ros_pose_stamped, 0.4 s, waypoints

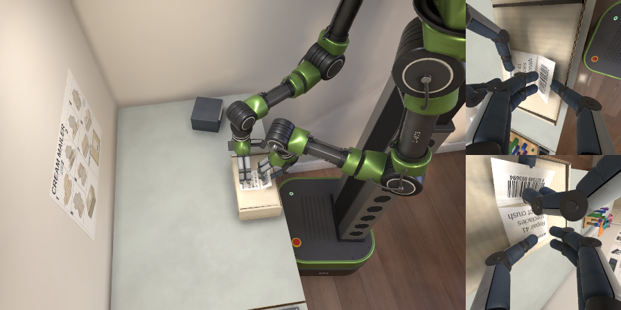R 416 129 102, -7 68 -73, -8 73 68, 18, tips 0 -17 145, 12 18 147, -12 17 146. L 335 120 103, 38 4 -92, -92 -10 -39, 17, tips 0 18 145, 12 -16 147, -12 -16 146. Base. Camera 441 736 1180, 1 -55 -84, -100 0 -1
right_pose: {position: {x: 0.4155, y: 0.1295, z: 0.1022}, orientation: {x: 0.049, y: -0.929, z: -0.367, w: 0.019}}
right_gripper: {position: 0.0179}
right_thumb: {thumb_x: 0.0000, thumb_y: -0.0174, thumb_z: 0.1450}
right_index: {index_x: 0.0115, index_y: 0.0178, index_z: 0.1466}
right_middle: {middle_x: -0.0115, middle_y: 0.0174, middle_z: 0.1461}
left_pose: {position: {x: 0.3353, y: 0.1199, z: 0.1027}, orientation: {x: -0.731, y: 0.654, z: -0.133, w: 0.146}}
left_gripper: {position: 0.0169}
left_thumb: {thumb_x: 0.0000, thumb_y: 0.0182, thumb_z: 0.1453}
left_index: {index_x: 0.0115, index_y: -0.0160, index_z: 0.1467}
left_middle: {middle_x: -0.0115, middle_y: -0.0155, middle_z: 0.1462}
base: {forward: 0.0000, left: 0.0000, turn_left: 0.000}

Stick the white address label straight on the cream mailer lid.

right_pose: {position: {x: 0.4149, y: 0.1282, z: 0.0975}, orientation: {x: 0.049, y: -0.929, z: -0.366, w: 0.020}}
right_gripper: {position: 0.0360}
right_thumb: {thumb_x: 0.0000, thumb_y: -0.0354, thumb_z: 0.1490}
right_index: {index_x: 0.0115, index_y: 0.0177, index_z: 0.1466}
right_middle: {middle_x: -0.0115, middle_y: 0.0178, middle_z: 0.1462}
left_pose: {position: {x: 0.3305, y: 0.1188, z: 0.1034}, orientation: {x: -0.731, y: 0.654, z: -0.131, w: 0.142}}
left_gripper: {position: 0.0164}
left_thumb: {thumb_x: 0.0000, thumb_y: 0.0181, thumb_z: 0.1454}
left_index: {index_x: 0.0115, index_y: -0.0159, index_z: 0.1467}
left_middle: {middle_x: -0.0115, middle_y: -0.0156, middle_z: 0.1463}
base: {forward: -0.0001, left: -0.0001, turn_left: 0.000}
